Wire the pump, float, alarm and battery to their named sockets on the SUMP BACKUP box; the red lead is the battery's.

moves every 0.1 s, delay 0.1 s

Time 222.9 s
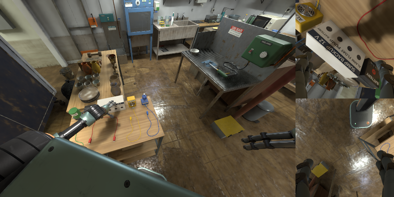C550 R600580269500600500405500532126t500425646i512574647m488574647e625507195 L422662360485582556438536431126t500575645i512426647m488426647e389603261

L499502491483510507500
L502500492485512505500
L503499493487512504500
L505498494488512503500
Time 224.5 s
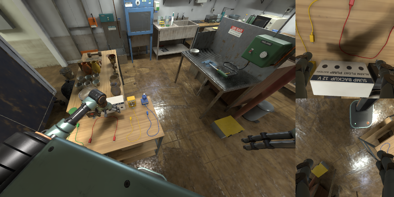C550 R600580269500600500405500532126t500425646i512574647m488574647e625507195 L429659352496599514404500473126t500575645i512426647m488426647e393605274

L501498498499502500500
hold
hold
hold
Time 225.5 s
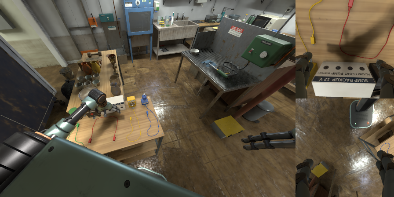C550 R600580269500600500405500532126t500425646i512574647m488574647e625507195 L429659352496599513403500474126t500575645i512426647m488426647e393605274

L491501498t500491500i500509500m500509500
L482504498500501500500t500488500i500512500m500512500
L474506497t500489500i500511500m500511500
L470508496t500492500i500511500m500511500
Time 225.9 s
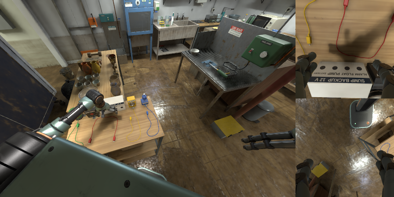C550 R600580269500600500405500532126t500425646i512574647m488574647e625507195 L422660351496599513403500475109t500564646i512437647m488437647e387598274

L468508496t500493500i500511500m500511500
L467508496t500494500i500511500m500511500
L467508496500501500500t500494500i500511500m500511500
L467508496t500494500i500511500m500511500
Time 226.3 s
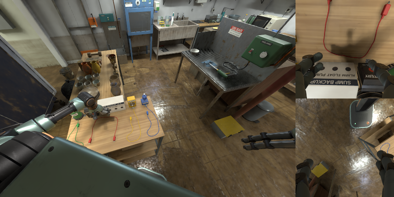C550 R600580269500600500405500532126t500425646i512574647m488574647e625507195 L407665350496599513403500476086t500555646i512451647m488451647e377583274

L468508496t500493500i500511500m500511500
L467508496500501500500t500492500i500511500m500511500
L468508496t500491500i500512500m500512500
L467508496t500491500i500512500m500512500
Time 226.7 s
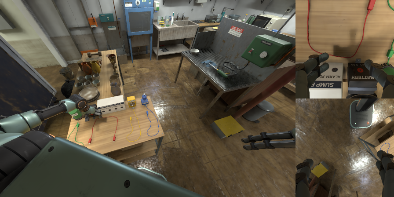C550 R600580269500600500405500532126t500425646i512574647m488574647e625507195 L394668349497599513403500477067t500548646i512463647m488463647e373572276

L468508496500501500500t500491500i500512500m500512500
L467508496t500491500i500511500m500511500
L468508496t500489500i500506500m500506500
L468508496t500488500i500504500m500504500
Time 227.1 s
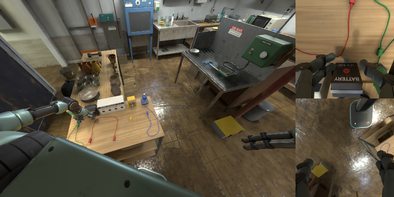C550 R600580269500600500405500532126t500425646i512574647m488574647e625507195 L380672348497599513402500478044t500537646i512475647m488475647e372568276

L468509495500501500500t500488500
L467509495t500489497i500510497m500510497
L468510496t500496500i500501500m500501500
L468511496t500498500i500499500m500499500
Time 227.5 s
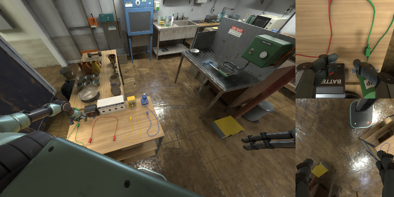C550 R600580269500600500405500532126t500425646i512574647m488574647e625507195 L366677347497599513402500479025t500524645i512481646m488481646e373573274

L470513496501501500500
L471515497
L475517497
L479518497500500501500
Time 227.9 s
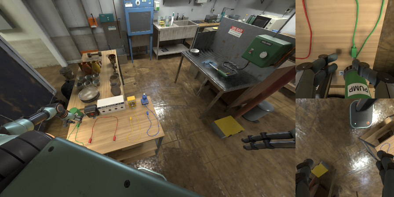C550 R600580269500600500405500532126t500425646i512574647m488574647e625507195 L354684346498599514402501480029t500524646i512477646m488477646e378584274

L485517497
L491514498
L496507499
hold
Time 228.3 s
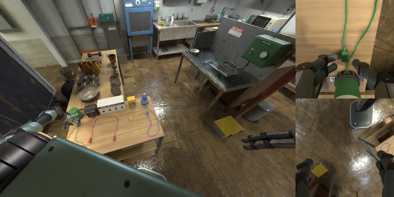C550 R600580269500600500405500532126t500425646i512574647m488574647e625507195 L349690345498599514402500480029t500524646i512477646m488477646e383591277

hold
L500499498
L500501499
L501508499500498500500
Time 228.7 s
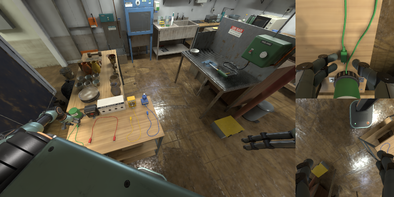C550 R600580269500600500405500532126t500425646i512574647m488574647e625507195 L349690345497599514402500480029t500524646i512477646m488477646e383592277

L502515499500496500500
L502515500
L502511500
L501505499500499500500
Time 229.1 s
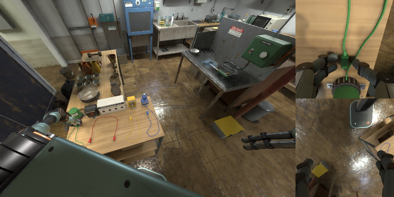C550 R600580269500600500405500532126t500425646i512574647m488574647e625507195 L350696345497599513403500476029t500524646i512477646m488477646e388596281

hold
hold
L500499499
hold
